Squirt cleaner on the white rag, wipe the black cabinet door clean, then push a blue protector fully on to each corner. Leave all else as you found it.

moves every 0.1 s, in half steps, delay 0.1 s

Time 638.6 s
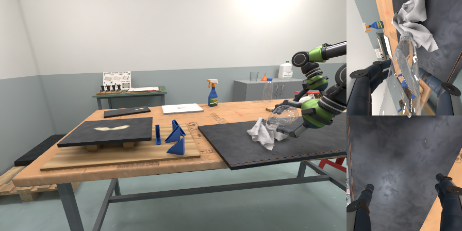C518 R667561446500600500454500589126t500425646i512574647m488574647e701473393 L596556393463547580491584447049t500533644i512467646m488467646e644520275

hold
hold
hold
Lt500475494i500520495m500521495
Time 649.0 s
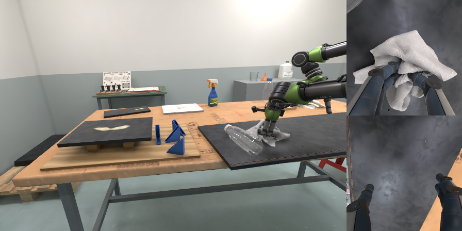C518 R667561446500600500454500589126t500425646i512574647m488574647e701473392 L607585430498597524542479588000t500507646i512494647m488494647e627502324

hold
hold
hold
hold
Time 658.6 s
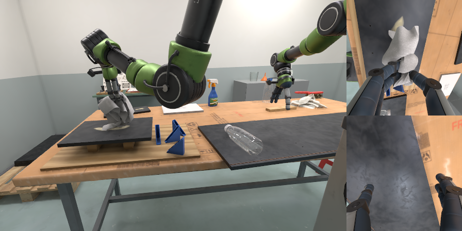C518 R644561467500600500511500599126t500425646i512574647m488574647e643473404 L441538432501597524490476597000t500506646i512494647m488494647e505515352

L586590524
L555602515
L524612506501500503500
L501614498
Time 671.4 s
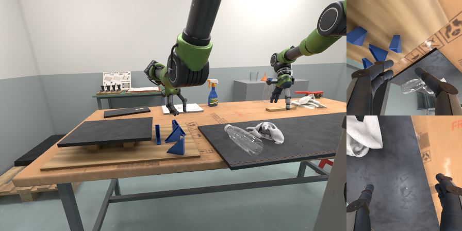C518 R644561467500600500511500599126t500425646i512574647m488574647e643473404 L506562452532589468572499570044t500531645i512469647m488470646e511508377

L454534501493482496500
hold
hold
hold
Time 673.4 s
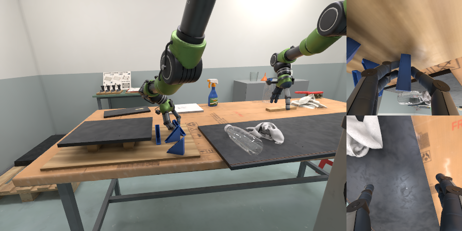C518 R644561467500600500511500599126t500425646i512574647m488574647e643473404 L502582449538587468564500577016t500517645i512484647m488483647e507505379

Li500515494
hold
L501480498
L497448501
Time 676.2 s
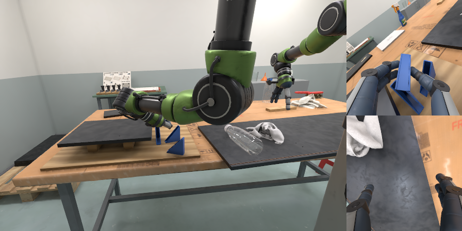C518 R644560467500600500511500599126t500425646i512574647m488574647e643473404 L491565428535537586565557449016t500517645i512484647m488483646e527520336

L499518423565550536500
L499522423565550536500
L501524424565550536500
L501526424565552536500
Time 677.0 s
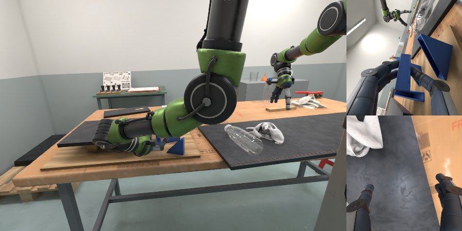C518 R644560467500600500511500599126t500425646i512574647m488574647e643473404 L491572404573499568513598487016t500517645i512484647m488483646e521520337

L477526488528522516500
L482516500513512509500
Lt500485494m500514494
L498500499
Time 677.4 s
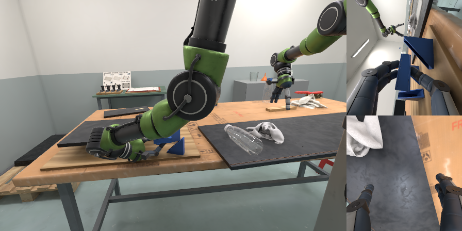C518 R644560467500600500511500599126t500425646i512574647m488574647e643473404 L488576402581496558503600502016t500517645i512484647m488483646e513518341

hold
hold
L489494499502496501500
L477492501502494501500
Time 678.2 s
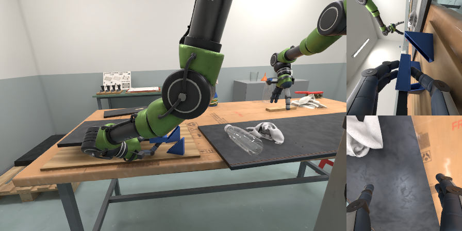C518 R644560467500600500511500599126t500425646i512574647m488574647e643473404 L484575402580497560503600502016t500517645i512484647m488484646e510518341

L491500500
L491500500
L491500500
L489500499
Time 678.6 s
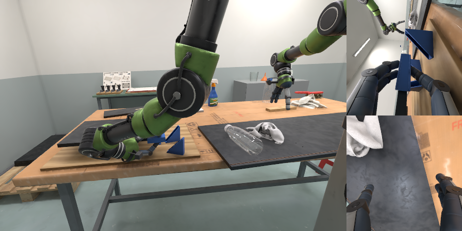C518 R644560467500600500511500599126t500425646i512574647m488574647e643473404 L482575403580496560504600503016t500517645i512484647m488484646e507517342

L485498499
L484498501
L487496500
hold
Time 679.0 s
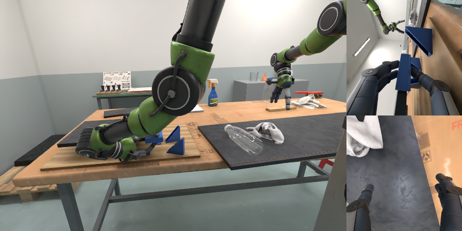C518 R644560467500600500511500599126t500425646i512574647m488574647e643473404 L479575403580496560503600503016t500517645i512484647m488484646e505516343

hold
hold
L485498499
L470498502
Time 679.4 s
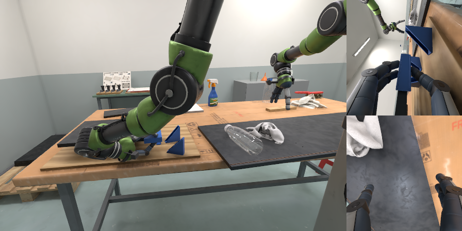C518 R644560467500600500511500599126t500425646i512574647m488574647e643473404 L479575403580496560503600503016t500517645i512484647m488484646e504516343

L455496504
L451496504499500502500
L457496505
L468496506
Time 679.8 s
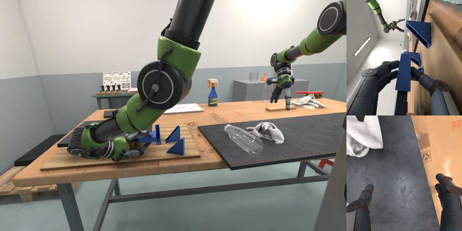C518 R644560467500600500511500599126t500425646i512574647m488574647e643473404 L472575404580496560503600502016t500517645i512484647m488484646e497514345

L479496505
L487496504
L492496503
hold
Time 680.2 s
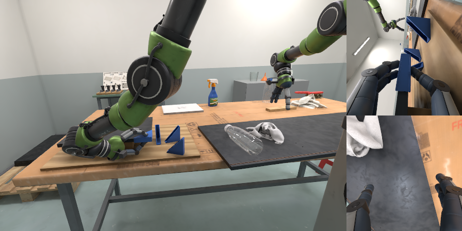C518 R644560467500600500511500599126t500425646i512574647m488574647e643473404 L468575405580497560503600502016t500517645i512484647m488484646e491511347

hold
hold
hold
L499496497498498504500t500488496i500511496m500510496
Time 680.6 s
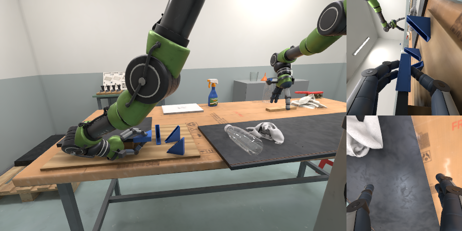C518 R644560467500600500511500599126t500425646i512574647m488574647e643473404 L468575405580497560503600502016t500517645i512484647m488484646e490511348

L501496498496498507500t500496499i500504499m500503499
L502496496494498511500t500501500i500499500m500499500
L504496497493500510500t500502500i500498500m500498500
L504496497493500510500t500502500i500496500m500497500
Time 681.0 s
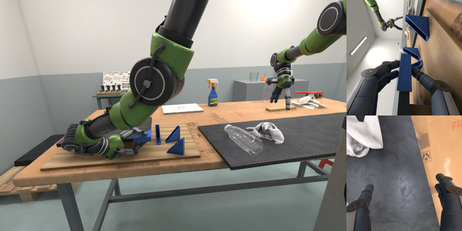C518 R644560467500600500511500599126t500425646i512574647m488574647e643473404 L467575405580501560499600500019t500519645i512483647m488483646e493512347

L504496497494500508500t500503500i500496500m500496500
Lt500505500i500494500m500495500
L502498496m500496500
Lt500502500
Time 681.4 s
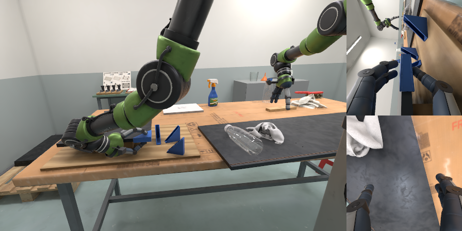C518 R644560467500600500511500599126t500425646i512574647m488574647e643473404 L468575405580506560495600496028t500524645i512478647m488478646e496513346

hold
Lm500499500
hold
L508496480t500506500i500494500m500493500
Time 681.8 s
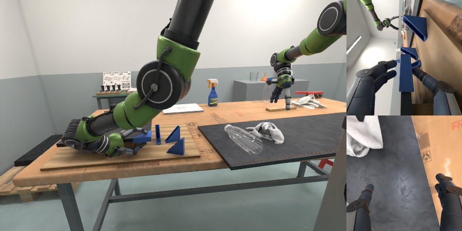C518 R644560467500600500511500599126t500425646i512574647m488574647e643473404 L468575405580506560495600496031t500525645i512476647m488477646e496513346

L517496446499502502500
L528488424498512512500
L539472425494528529500
L546458445490544545500
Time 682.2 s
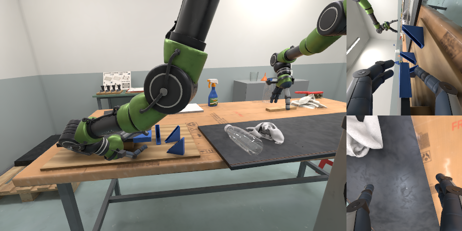C518 R644560467500600500511500599126t500425646i512574647m488574647e643473404 L470574397581510558491600496043t500531645i512471647m488470646e500515343

L551450470488554554500
L553448489486560558500
L554448501485560560500
L554448512485562560500
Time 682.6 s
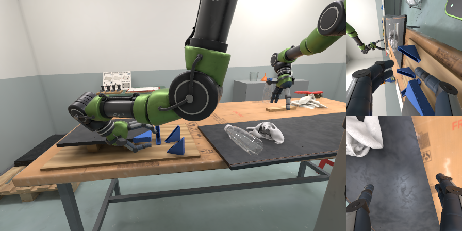C518 R644560467500600500511500599126t500425646i512574647m488574647e643473404 L478568392587538532462592495044t500531645i512470647m488470646e513519340

L554452521485562560500
L554456535485562560500
L554464548486562558500
L554474562486562558500
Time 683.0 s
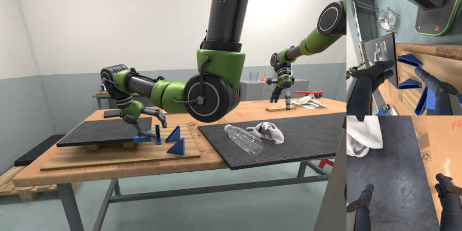C518 R644560467500600500511500599126t500425646i512574647m488574647e643473404 L486561395574567499433574506044t500531645i512470647m488470646e522520340

L554484570486564558500
L553492577488564559500
L553498579489564557500
L555502580489564557500
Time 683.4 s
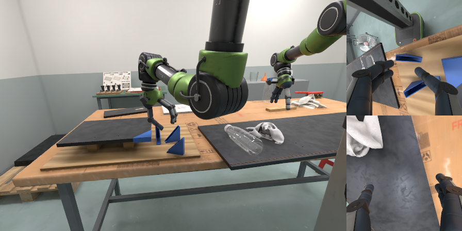C518 R644561467500600500511500599126t500425646i512574647m488574647e643473404 L493559406543585471418551527044t500531645i512470647m488470646e524520342

L556504579489564557500
L557506577488564559500
L558508575488562559500
L558510571489562560500
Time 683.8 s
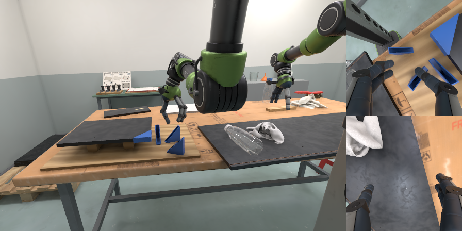C518 R644561467500600500511500599126t500425646i512574647m488574647e643473404 L501560418501590456420528554044t500531645i512470647m488470646e527519348

L558512566490564558500
L556518556489564557500
L555526546488564559500
L547540531488564559500
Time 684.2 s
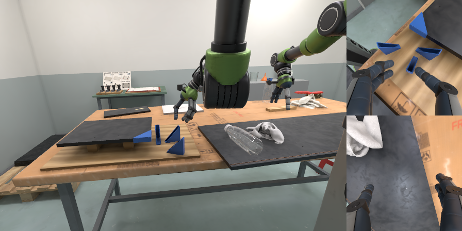C518 R644561467500600500511500599126t500425646i512574647m488574647e643473404 L509563429458580457438509578044t500531645i512470647m488470646e531518353

L537556515486564558500
L524556501489554548500
L513540496492536529500
hold
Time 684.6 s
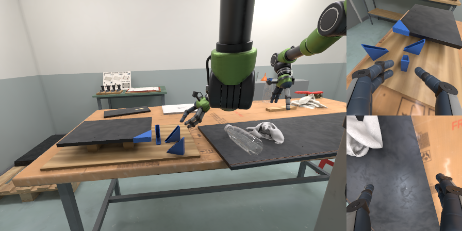C518 R644561467500600500511500599126t500425646i512574647m488574647e643473404 L514570432424559471465500594044t500531645i512470647m488470646e535518352

hold
hold
hold
hold
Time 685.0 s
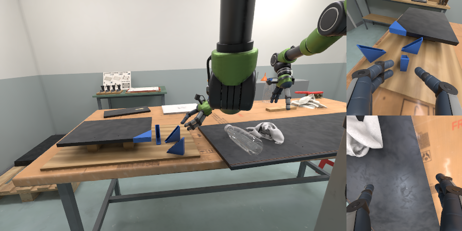C518 R644561467500600500511500599126t500425646i512574647m488574647e643473404 L514572432421556475470500595044t500531645i512470647m488470646e535519350

hold
L483512494t500495500i500505500m500504500
L467526490502498501500
L455540483t500495500i500505500m500505500
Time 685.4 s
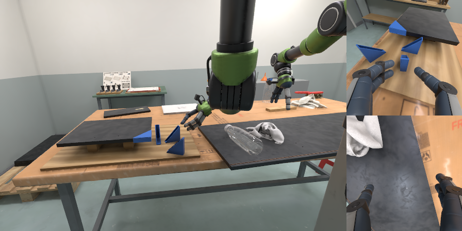C518 R644561467500600500511500599126t500425646i512574647m488574647e643473404 L513572432421556475470500595039t500528645i512472647m488471646e535519350

L453544482t500495500i500505500m500504500
L455544483500500500500t500495500i500505500m500504500
L458542485t500495500i500505500m500504500
L470530489t500495500i500505500m500504500
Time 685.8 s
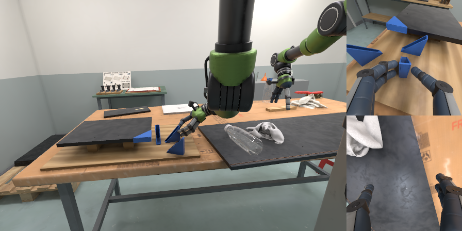C518 R644561467500600500511500599126t500425646i512574647m488574647e643473404 L506579430421556474469500595028t500522645i512478647m488476646e534519349

Lt500495500i500505500m500504500
Lt500495500i500505500m500504500
Lt500499500i500501500m500504500
Lt500501500m500504501
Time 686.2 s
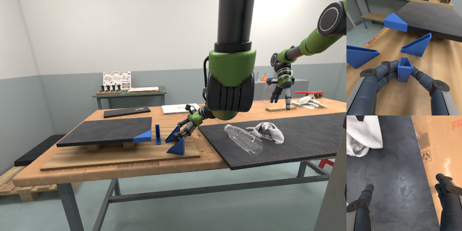C518 R644561467500600500511500599126t500425646i512574647m488574647e643473404 L503582429421556474469500595019t500518646i512482647m488481646e533519348

Lt500498499i500502499m500499500
L499500497t500491497i500507498m500503499
Lt500485494i500512496m500509496
Lt500482492i500515494m500513495
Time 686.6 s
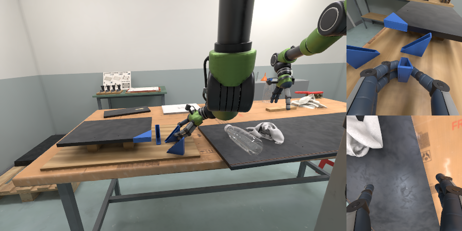C518 R644561467500600500511500599126t500425646i512574647m488574647e643473404 L503582429421556474469500595017t500517645i512482647m488482647e533519348

hold
R478504500503502506500t500508500i500492500m500492500 L503480499t500484494
R437516508512508515500t500512500i500488500m500488500 L511446501
R396526514520514526500t500511500i500489500m500489500 L514414503508494493500
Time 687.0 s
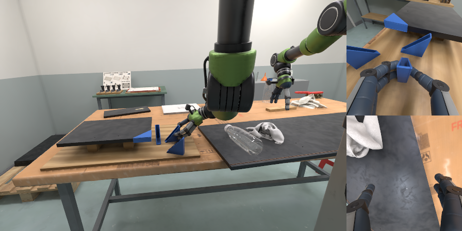C518 R642561468499600501511500599121t500430646i512568647m488568647e642473404 L503581429421556474469500595016t500516645i512483647m488482646e533519348

R371530514524516533500t500510499i500490499m500490499 L512396502520480479500
R359524508525516538500t500511500i500489500m500489500 L498402499534466466500
R354514499524516541500t500511500i500489500m500489500 L480416494543456457500
R354502481521516542500t500512500i500488500m500488500 L460432491549448453500
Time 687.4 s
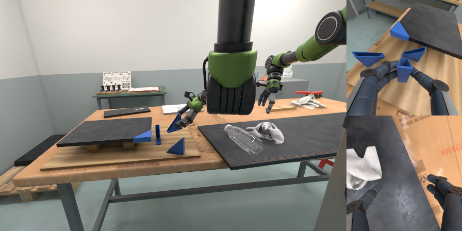C518 R622566471483598513520490597093t500444646i512554647m488554647e638481399 L505567429432568473458494591016t500516645i512483647m488482646e532520344

R359492463520514544500t500511500i500489500m500489500 L444440487552444452500
R366482442518512543500t500511500i500489500m500489500 L431442485553442453500
R376474422516510542500t500511500i500488500m500488500 L422442485555442454500
R386464407513506540500t500512500i500488500m500488500 L415444481556440457500
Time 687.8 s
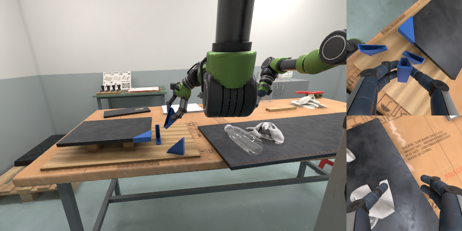C518 R600565466463589525530486594065t500458646i512541647m488541647e634496385 L496558428460589479430485570016t500516645i512483647m488482646e530520341

R397456395511504540500t500502500i500498500m500498500 L408448477555440459500
R408448387508502538500t500509498i500494499m500494499 L403454475557438460500
R418442384507500535500t500503499i500498499m500498499 L396462471557438460500
R426434381504498531500t500509498i500493499m500493499 L391470466556438461500
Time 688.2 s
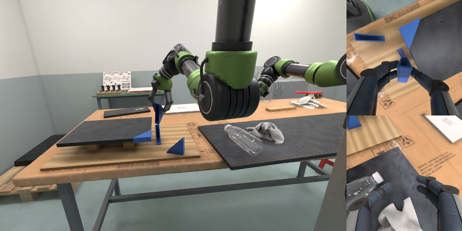C518 R583558450447579531536487593047t500468645i512532646m488532646e633509366 L482550425487599500408488538016t500516645i512483647m488482646e528520338

R434430380504496531500t500500501i500498501m500498501 L387476462556438461500
R441426379502494530500t500505500i500496500m500496500 L384482458555438463500
R445424379500492530500t500497501i500501500m500501500 L382486455555438463500
R448420379500492530500i500501500m500501500 L381488452555438463500
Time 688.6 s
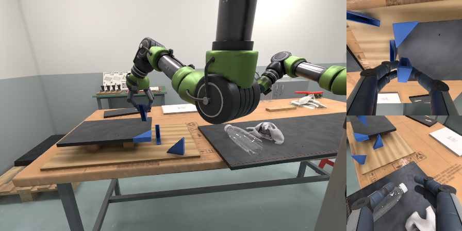C518 R572547432434568532536491593039t500472645i512528646m488528646e634516348 L465547420504595530400503503016t500516645i512483647m488482646e528520336

R452418380499490529500 L380488449558438462500
R454418380500490527500t500499500 L382490446558438462500
R457416379500490527500 L383490444558436462500
R465430398500492522500 L385490440557436464500
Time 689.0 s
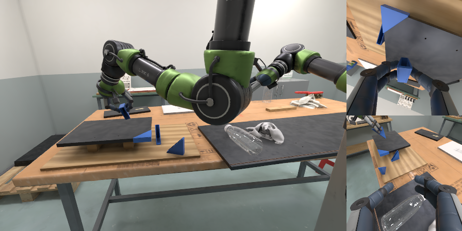C518 R564534413424558529533496594043t500469645i512529646m488529646e636519334 L446545413508580560407528475016t500516645i512483647m488482646e526520337

R479454433 L384490438557438464500
L385490436557438464500
L385492436558440462500
L385490434560440463500
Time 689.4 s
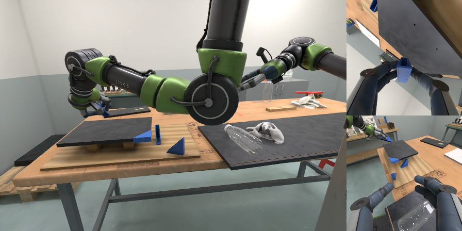C518 R560527402419552526530499595043t500469645i512529646m488529646e638520326 L427543404497556583428556459016t500516645i512483647m488482646e521520337

L386490432560440461500
R502498496 L386490430560440461500
L386490428560440461500
L387490426560440461500t500485494m500513495
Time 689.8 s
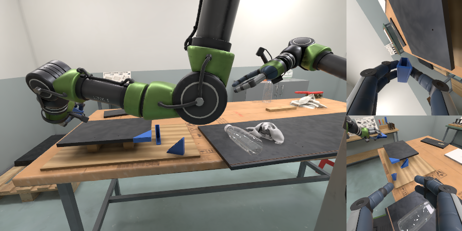C518 R560527402419552526530499595043t500469645i512529646m488529646e638520326 L408542395477529593456582464016t500516645i512483647m488482646e514519336

L390490425562440462500
L392490426562442462500
L392490426562442462500
L411490436552452468500
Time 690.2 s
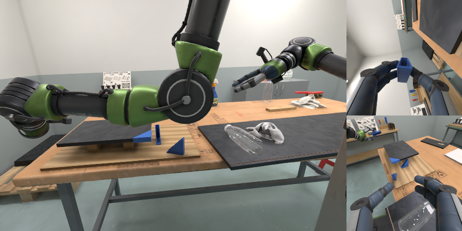C518 R560526402419552526530499595043t500469645i512529646m488529646e638520326 L389540383451505587484598485016t500516645i512483647m488482646e507517335

L443494457
L475496478516486490500
hold
hold
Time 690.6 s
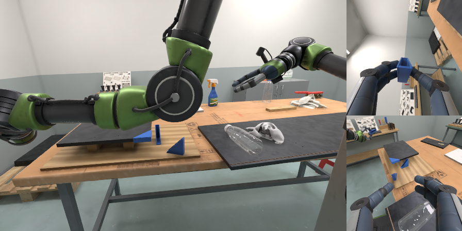C518 R560526402419552526530499595043t500469645i512529646m488529646e638520326 L379539376437496578496600502016t500516645i512483647m488482646e501516334

L501496498500498500500
hold
hold
hold
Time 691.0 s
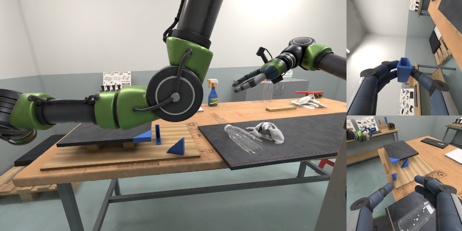C518 R560526402419552526530499595043t500469645i512529646m488529646e638520326 L379539376436496577497600503016t500516645i512483647m488482646e501516334

hold
hold
R504498497 L504498497
L505498498
